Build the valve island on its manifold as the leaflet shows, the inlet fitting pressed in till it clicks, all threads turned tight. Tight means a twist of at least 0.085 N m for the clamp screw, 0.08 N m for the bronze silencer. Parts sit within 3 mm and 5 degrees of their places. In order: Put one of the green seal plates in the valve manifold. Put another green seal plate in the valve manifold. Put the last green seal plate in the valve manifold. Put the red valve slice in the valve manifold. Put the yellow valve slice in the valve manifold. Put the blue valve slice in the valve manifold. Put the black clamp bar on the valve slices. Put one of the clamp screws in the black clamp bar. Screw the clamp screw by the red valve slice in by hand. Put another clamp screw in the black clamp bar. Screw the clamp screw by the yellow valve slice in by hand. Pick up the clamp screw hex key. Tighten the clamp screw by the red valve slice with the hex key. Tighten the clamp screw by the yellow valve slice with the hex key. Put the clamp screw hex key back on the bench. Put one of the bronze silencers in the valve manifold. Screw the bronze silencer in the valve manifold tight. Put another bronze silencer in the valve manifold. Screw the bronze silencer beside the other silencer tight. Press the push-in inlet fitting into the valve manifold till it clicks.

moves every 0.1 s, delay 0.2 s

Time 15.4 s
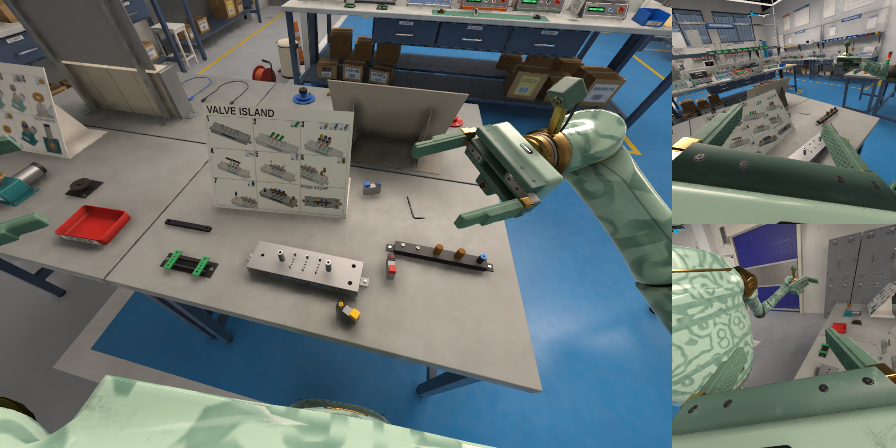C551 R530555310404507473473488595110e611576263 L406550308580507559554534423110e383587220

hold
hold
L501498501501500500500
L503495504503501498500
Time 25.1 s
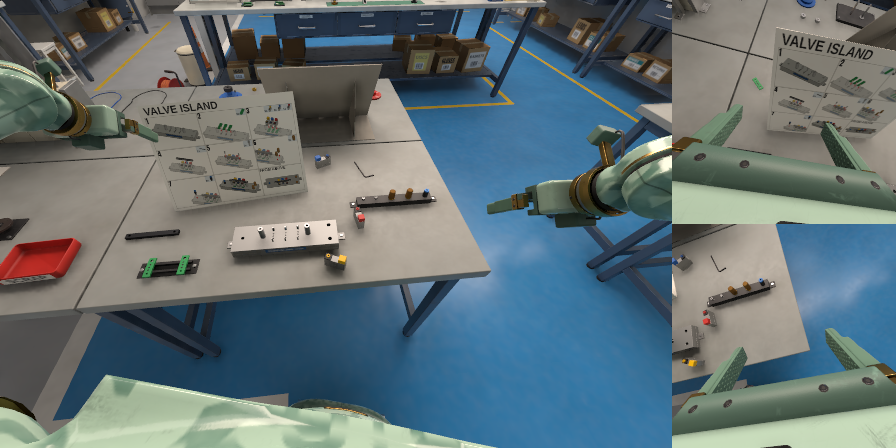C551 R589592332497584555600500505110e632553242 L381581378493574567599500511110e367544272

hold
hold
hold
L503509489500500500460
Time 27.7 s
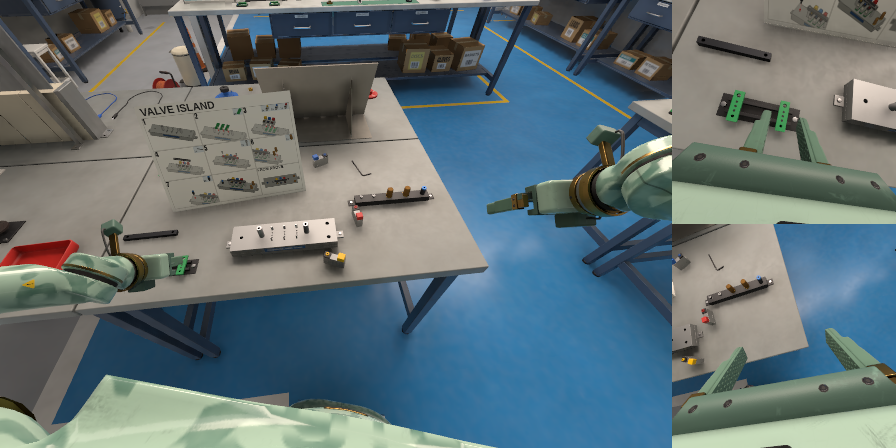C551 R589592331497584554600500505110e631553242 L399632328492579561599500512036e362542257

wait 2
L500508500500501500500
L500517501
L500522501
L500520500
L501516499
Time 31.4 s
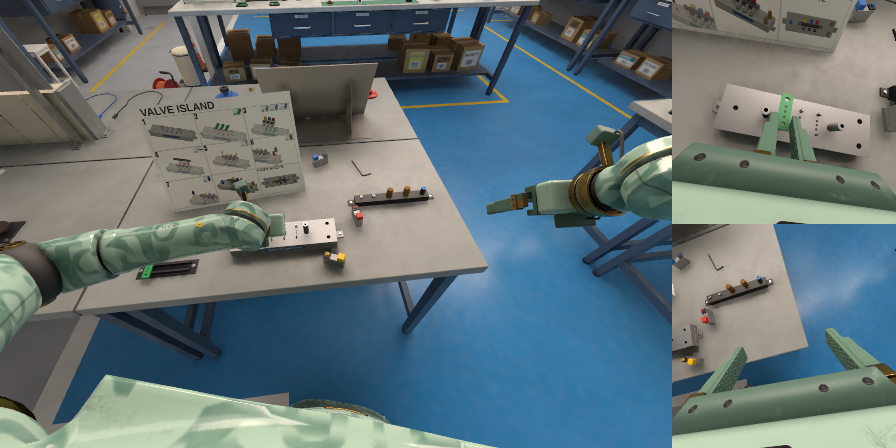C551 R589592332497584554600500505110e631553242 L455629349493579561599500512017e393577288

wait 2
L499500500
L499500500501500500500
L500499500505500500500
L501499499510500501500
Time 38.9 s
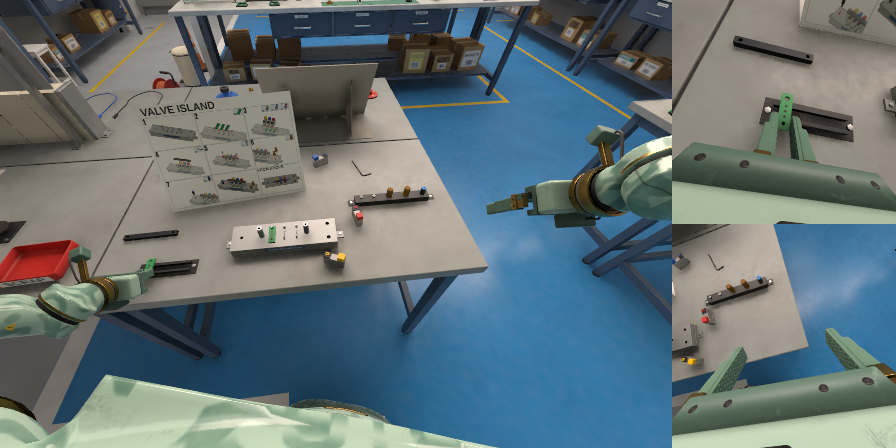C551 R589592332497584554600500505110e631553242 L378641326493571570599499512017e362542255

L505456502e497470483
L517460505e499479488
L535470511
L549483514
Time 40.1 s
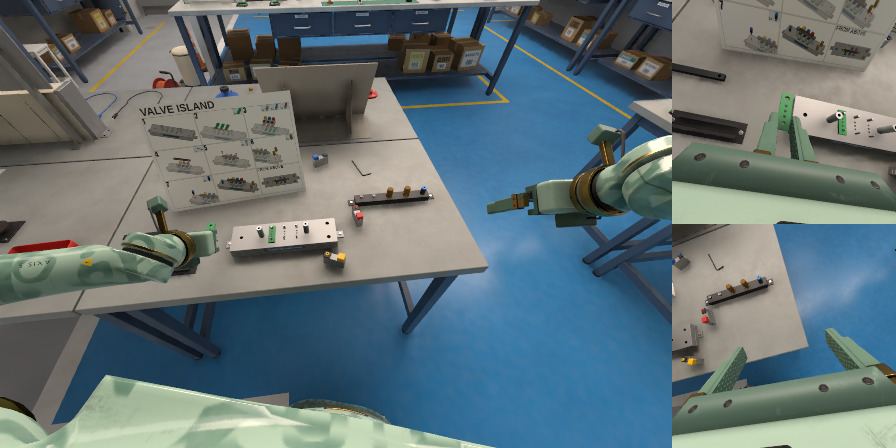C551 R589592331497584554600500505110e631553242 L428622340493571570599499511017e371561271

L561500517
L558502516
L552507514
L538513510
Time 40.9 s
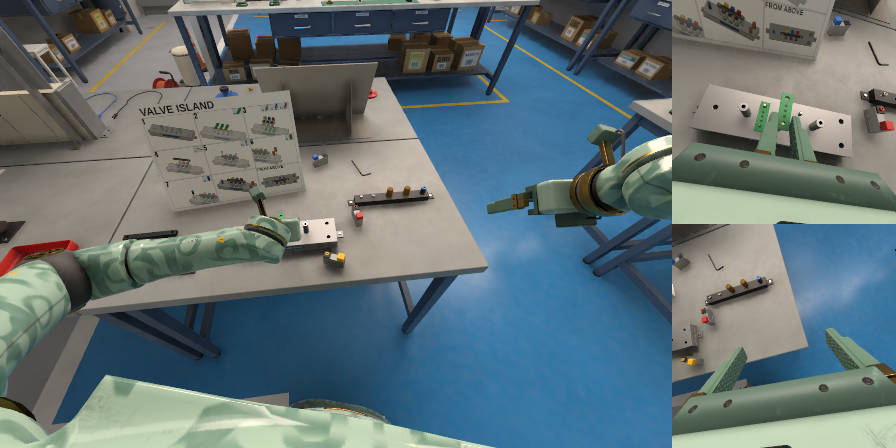C551 R589592331497584554600500505110e631553242 L464629350493571570599499512017e400582289

hold
hold
L499504499500501500500
L499508499
L500511499
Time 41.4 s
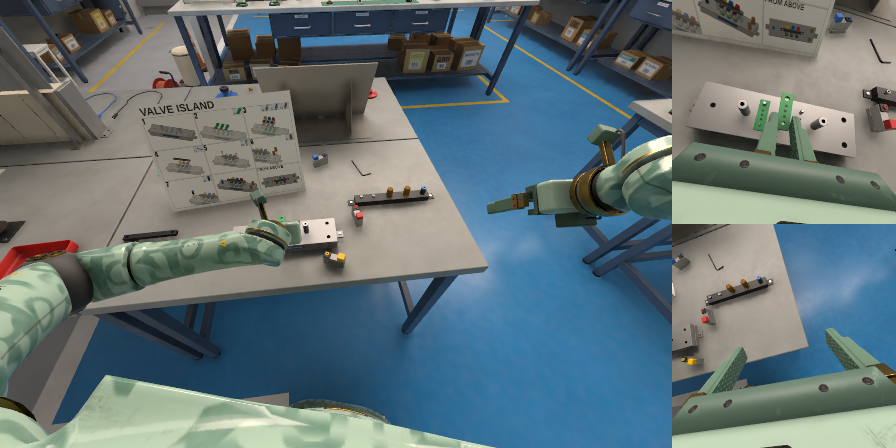C551 R589592331497584554600500505110e631553242 L463629350493571570599499511017e399582289

L501513499
L500513499
L499511500
L500510500
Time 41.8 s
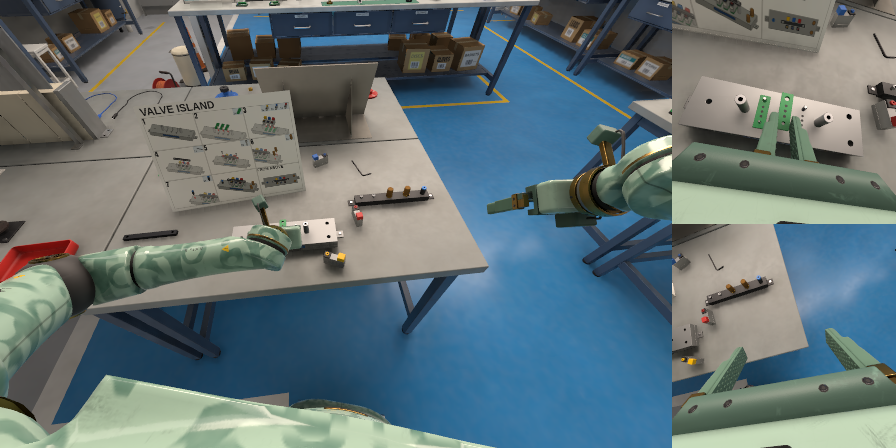C551 R589592331497584554600500505110e631553242 L463635350493571570599499511017e400584288

L500509500
L500506499
hold
hold
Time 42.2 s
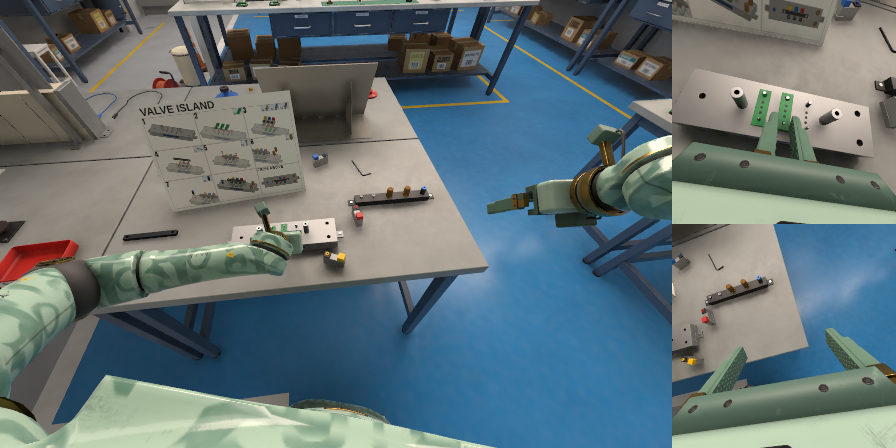C551 R589592331497584554600500505110e631553242 L463639350493571570599499511017e401585287

L500500499499500500510
L500500500499500500507
L500500500
hold
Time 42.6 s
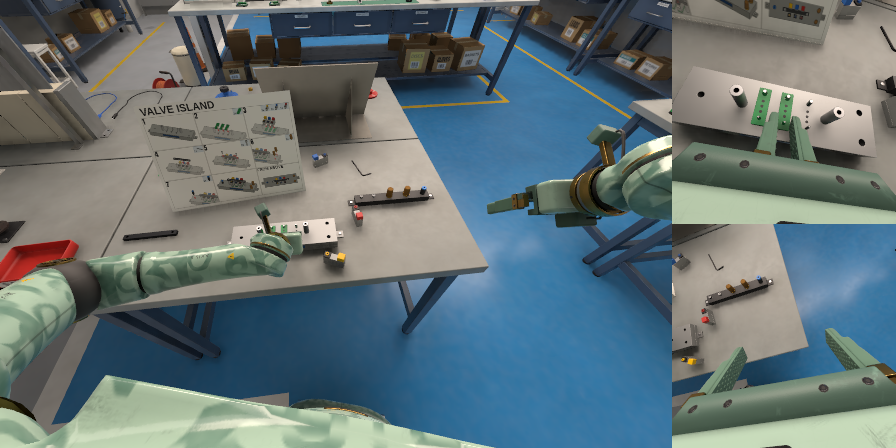C551 R589592331497584554600500505110e631553242 L463639350493571570599499511027e401585288

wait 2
L499498500
L500486500
L500471500
L500457500
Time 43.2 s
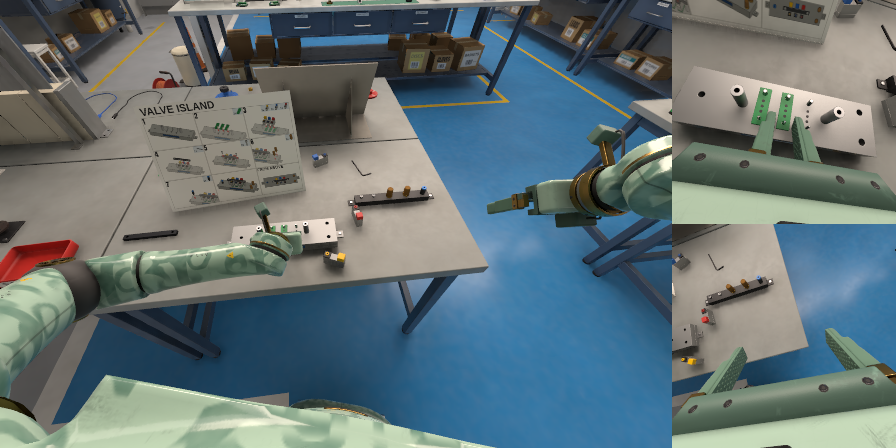C551 R589592331497584554600500505110e631553242 L463635350493571570599499511024e400584288

L500451500
L500457500
L500471500e498489507
L500485500
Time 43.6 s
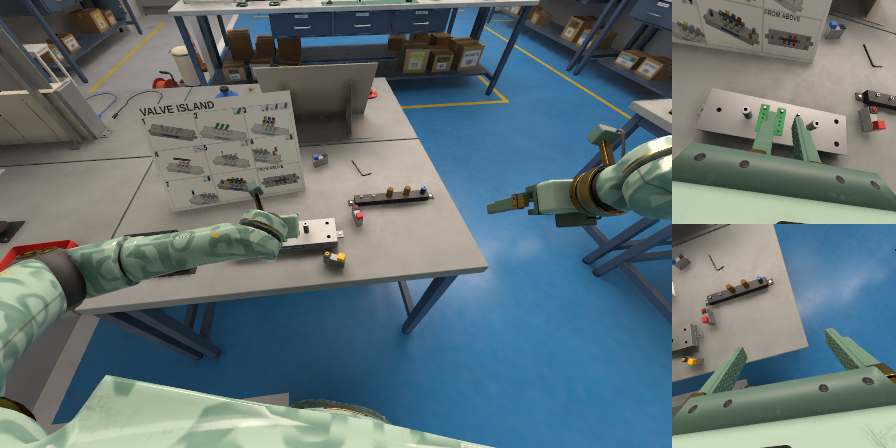C551 R589592331497584554600500505110e631553242 L463619350494571570599499510024e398580290

L500494500
hold
hold
B500502498
B500509495
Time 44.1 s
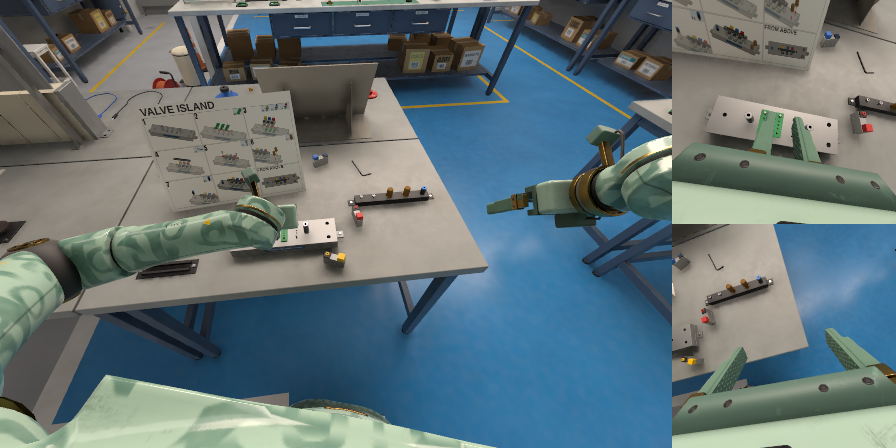C551 R589592331497584554600500505110e631553242 L463615350493571570599499511024e398578291

B500518491
B500528487
B500537482
B501544478
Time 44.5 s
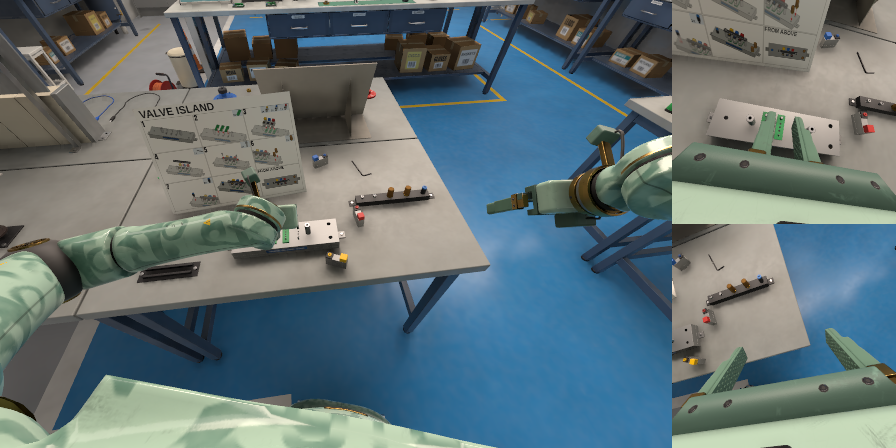C551 R589592332497584554600500506110e631553242 L463615350493571570599499511024e397578291

B501551475
B501556472
B502559471
B502561470
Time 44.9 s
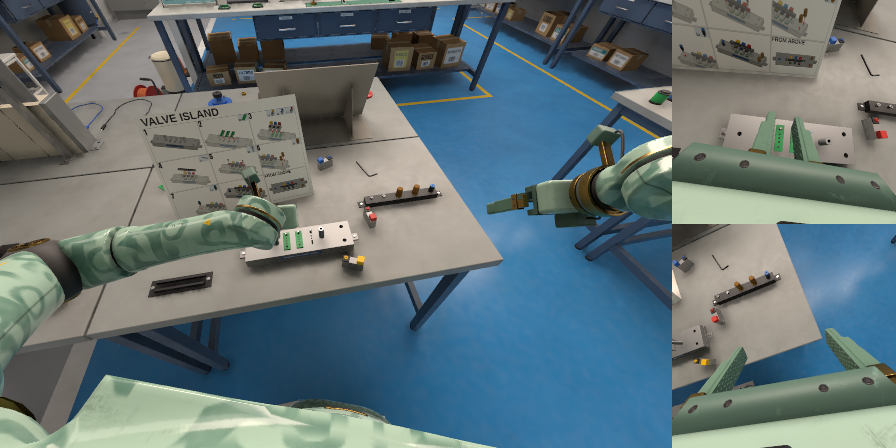C551 R589592332497584554600500506110e634553243 L463615350493571570599499511024e400578290

B501561470
B501559471
B501556473
B501550476
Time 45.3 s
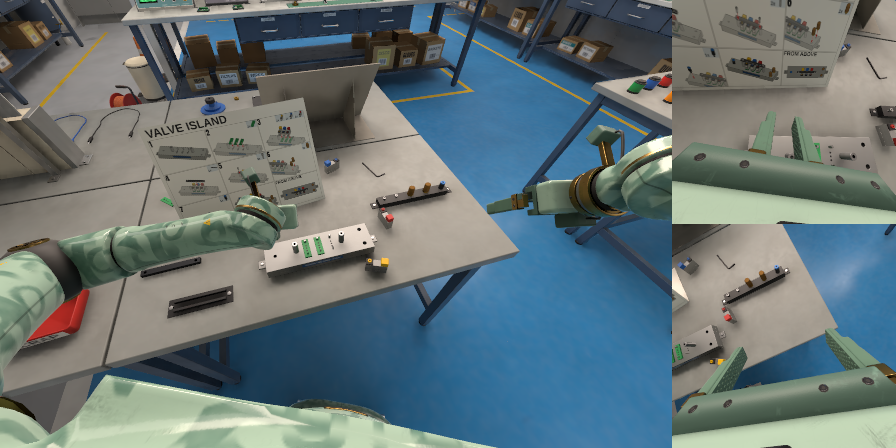C551 R589592332497584555600500505110e631553242 L463615350493571570599499511024e398578291

B501544479
B501535483
B501527486
B500518491
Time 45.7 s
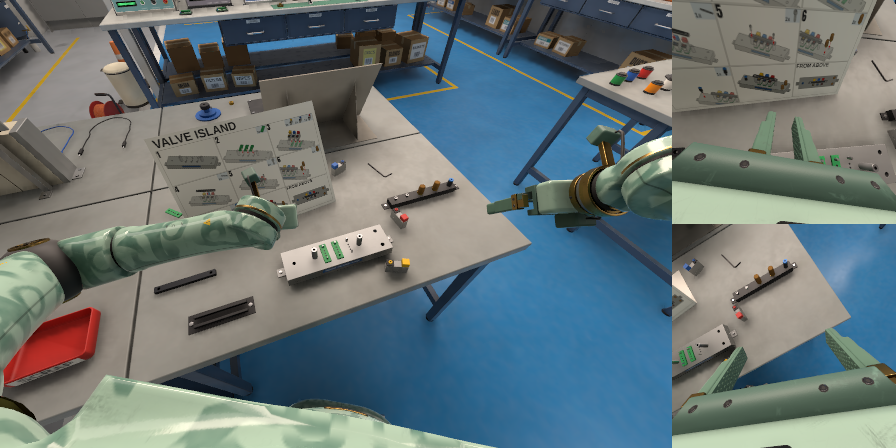C551 R589592331497584554600500505110e633553242 L463615350493571570599499511024e399578291

hold
hold
hold
hold
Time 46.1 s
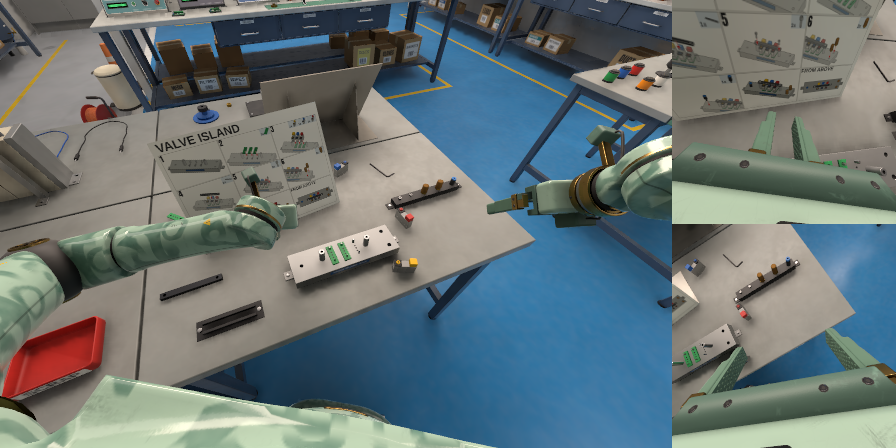C551 R589592332497584554600500505110e631553242 L463615350493571570599499510024e397578291

hold
hold
hold
L483501497500495500540
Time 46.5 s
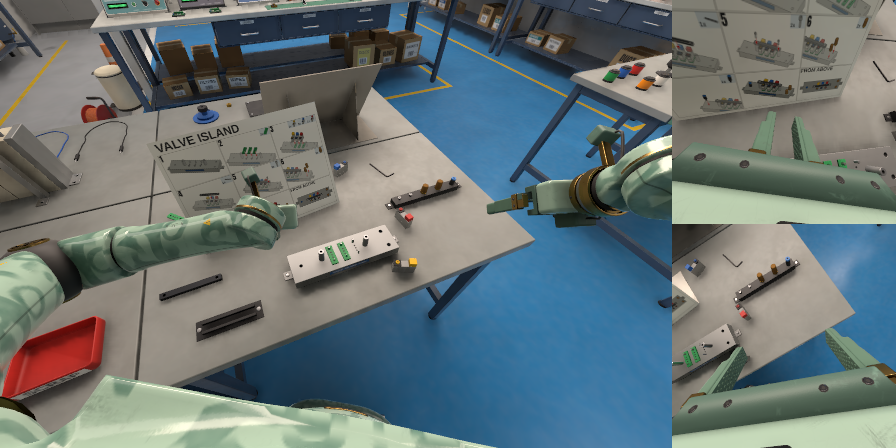C551 R589592332497584554600500505110e631553242 L463615350493571570599499511024e398578291

L464503494500490500540
L446504491500486500539
L437505490500483500500
L432506489500482500500
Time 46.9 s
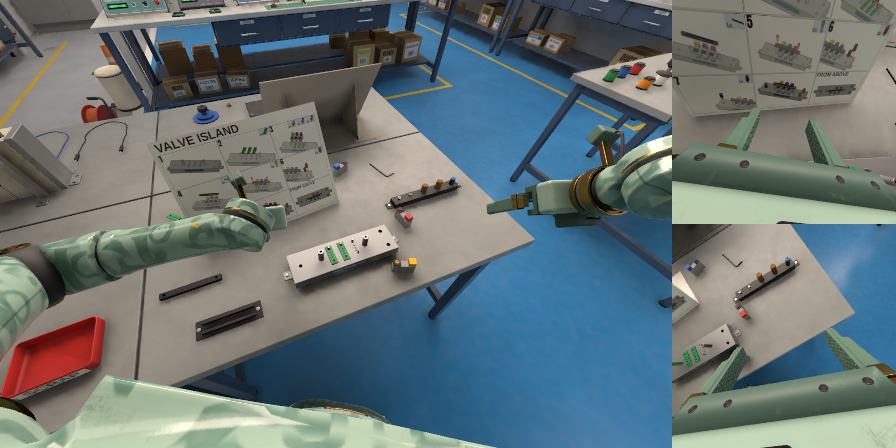C551 R589592331497584554600500506110e631553242 L450616348485571569598499522074e391576287

L430506489500481500500
L431505489500481500500
L431506488500481501500
L432505488500482501500
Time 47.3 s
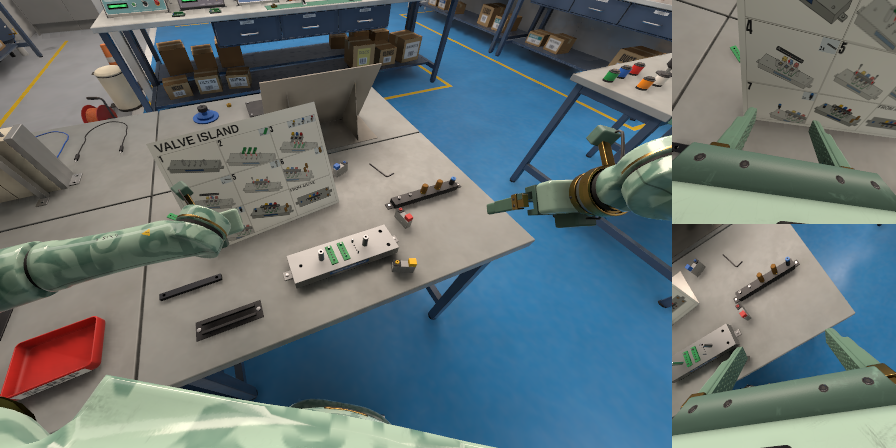C551 R589592332497584554600500506110e631553242 L418619343466571561587498550074e377568276

L432505487500482501500
L433505487500481500500
L432505487500481500500
L433505488500482501500
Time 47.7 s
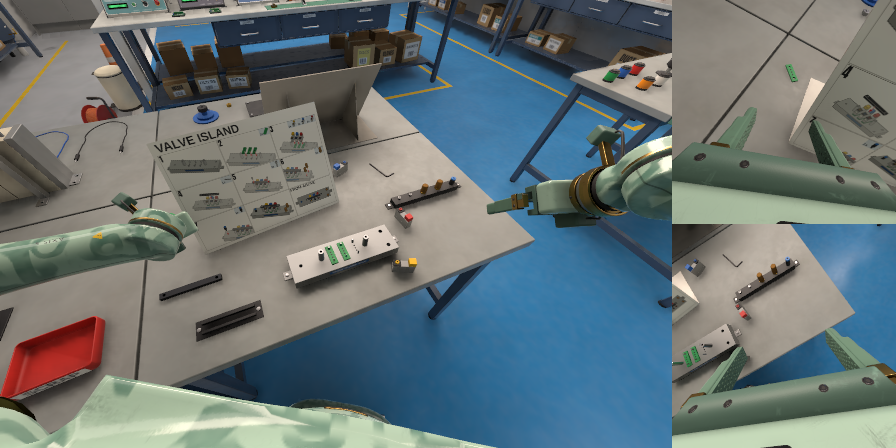C551 R589592332497584554600500506110e631553242 L393621339452571552573498569074e368557267

L433505487500482501500
L435506487500482500500
L438505488500483500500
L451503490499486500500
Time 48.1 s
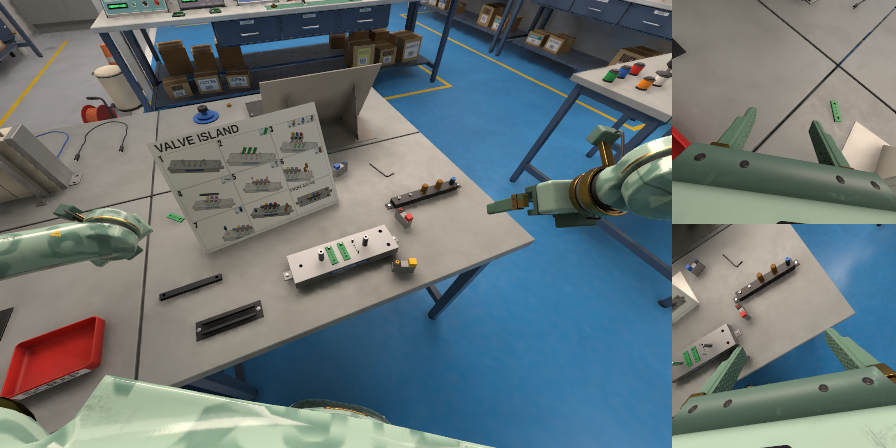C551 R589592332497584554600500506110e631553242 L362624334439571536549498587074e364549261

L467502493499489499500
L487503497500484493500
L502504500502476487500
L510505502504471482500
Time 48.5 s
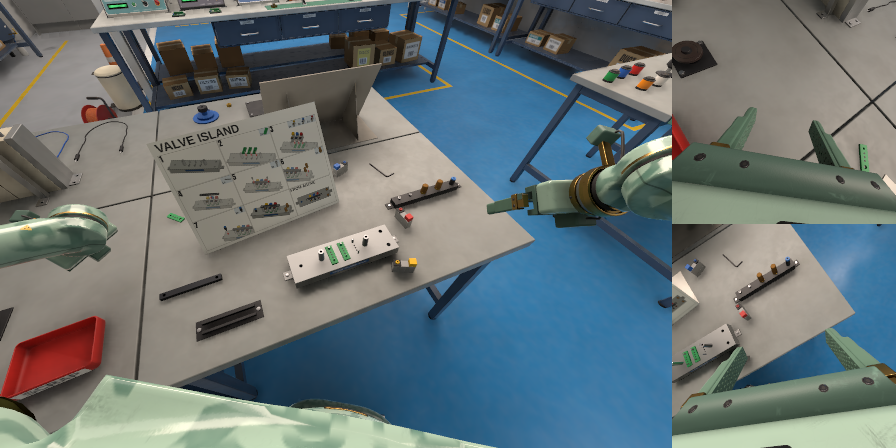C551 R589592332497584554600500505110e631553242 L350626331437574524533497594074e364547261

L511505503506468480500
L511505503509467480500
L512505505511467482500
L512504506514466484500
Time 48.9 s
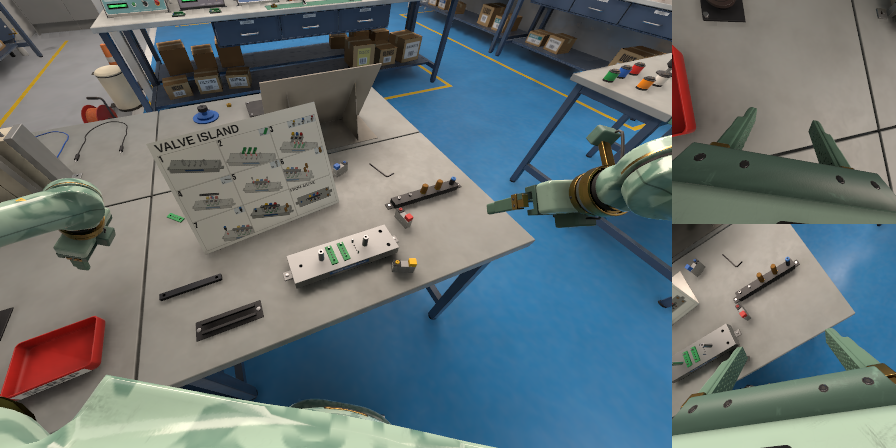C551 R589592331497584554600500505110e631553242 L355628332453588506487486598074e366551264

L512503507515465486500e500496502
L510503507514464488500
L509502508512466490500
L506502505507479494500
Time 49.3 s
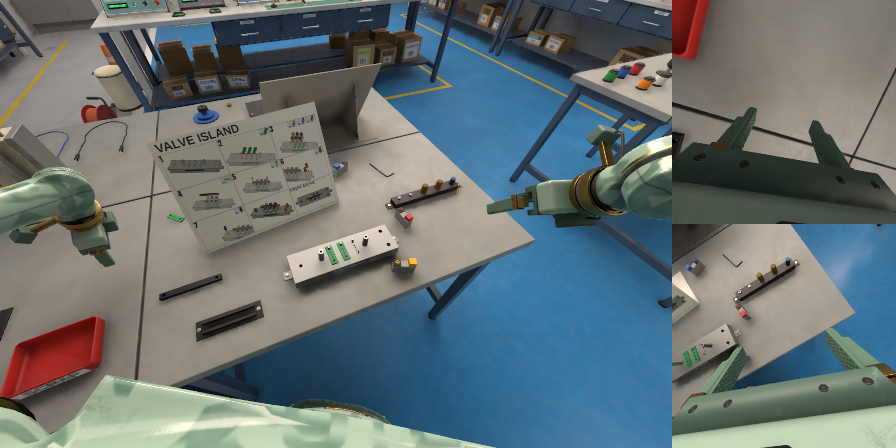C551 R589592331497584554600500505110e631553242 L360630336471596505433476570074e366551266

L503500502503492497500
hold
hold
L504501504504485497500
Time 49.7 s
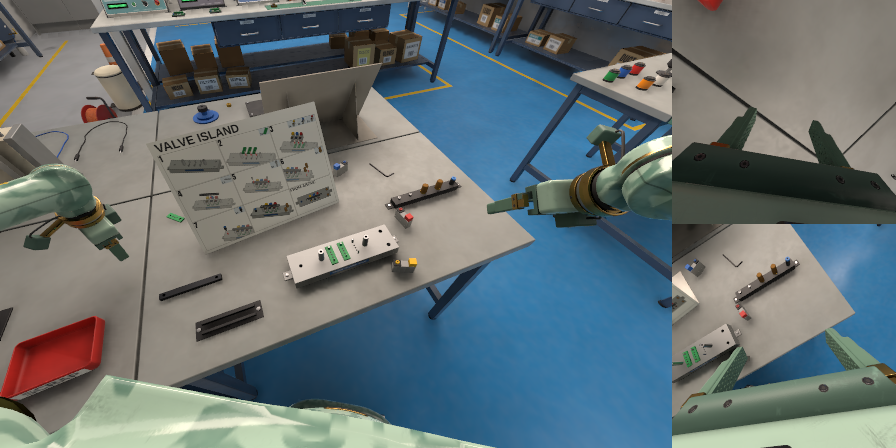C551 R589592331497584554600500505110e631553242 L361630337475597506423476559074e367551266

L508501508507469493500
L510501510507462491500
L511501511506462490500
L512501512505463489500
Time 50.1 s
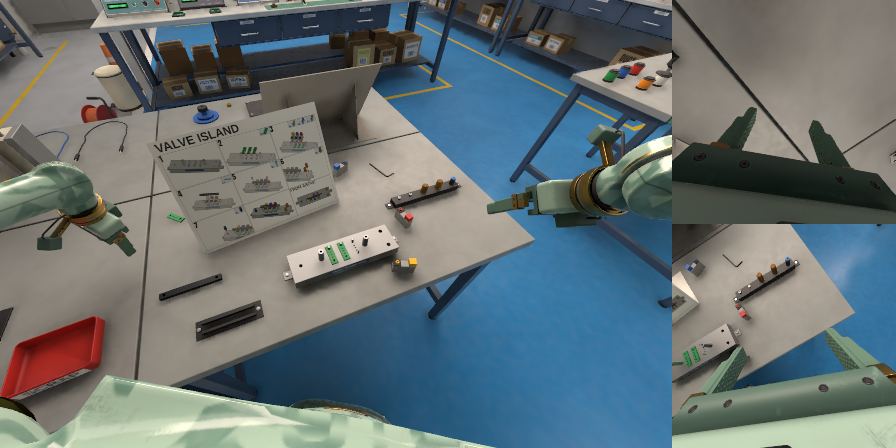C551 R589592331497584554600500505110e631553242 L364630339481598505406480527074e368553269

L512501513505463487500
L512500514505463485500
L511499515506463485500
L511499515506463486500
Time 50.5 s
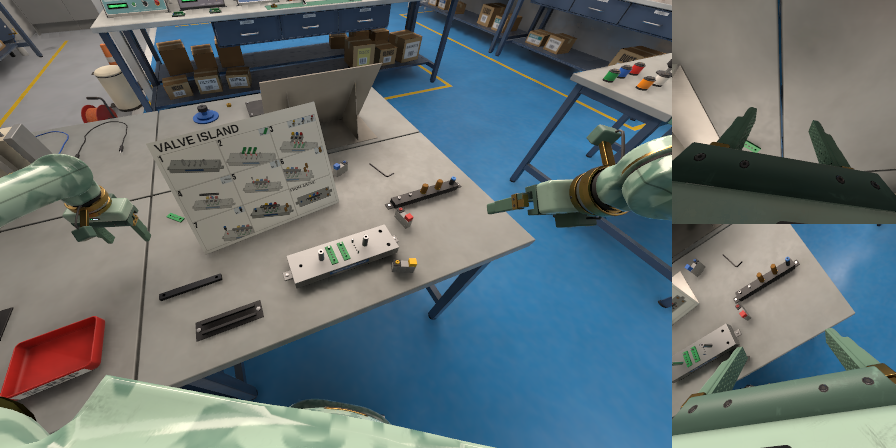C551 R589592331497584554600500505110e631553242 L369631346500600506406502467074e370556272

L510499515506463487500
L509499516505463488500
L508499516503462489500
L507499517502461489500
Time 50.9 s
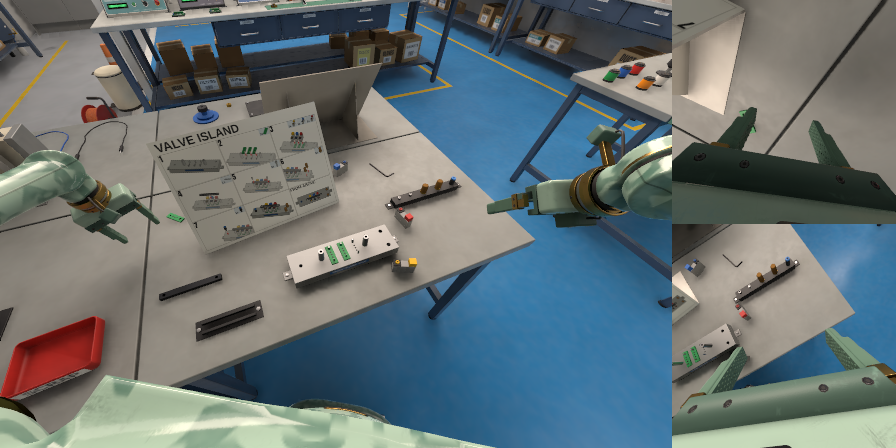C551 R589592331497584554600500505110e631553242 L373631352512598517438521424074e371558273

L506499517500462489500
L504499516498463488500
L504499516497463486500
L503499516497464484500
